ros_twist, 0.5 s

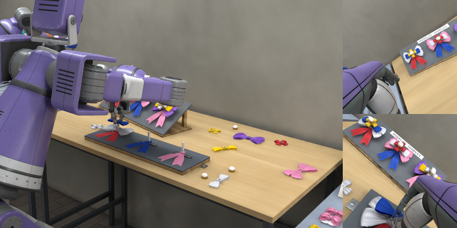R 423 36 75, 0 0 -100, 100 -2 0, 5, tips 16 33 124, 15 62 125, 7 44 72, -10 40 64. L 388 381 249, 0 0 -100, -100 0 0, 96, tips 15 12 123, 21 -106 124, 4 -106 125, -13 -107 122. Base. Camera -835 -1191 690, 75 58 -32, 62 -79 3

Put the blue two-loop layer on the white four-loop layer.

right_twist: {linear: {x: 0.000, y: 0.000, z: -0.030}, angular: {x: 0.00, y: 0.00, z: 0.00}}
right_gripper: {position: 0.003}
right_thumb: {thumb_x: 0.000, thumb_y: 0.000, thumb_z: 0.000}
right_index: {index_x: 0.000, index_y: 0.000, index_z: 0.000}
right_middle: {middle_x: 0.000, middle_y: 0.000, middle_z: 0.000}
right_ring: {ring_x: 0.000, ring_y: 0.000, ring_z: 0.000}
left_twist: {linear: {x: 0.000, y: 0.000, z: 0.000}, angular: {x: 0.00, y: 0.00, z: 0.00}}
left_gripper: {position: 0.096}
left_thumb: {thumb_x: 0.000, thumb_y: 0.000, thumb_z: 0.000}
left_index: {index_x: 0.000, index_y: 0.000, index_z: 0.000}
left_middle: {middle_x: 0.000, middle_y: 0.000, middle_z: 0.000}
left_ring: {ring_x: 0.000, ring_y: 0.000, ring_z: 0.000}
cmd_vel: {linear: {x: 0.000, y: 0.000}, angular: {z: 0.000}}
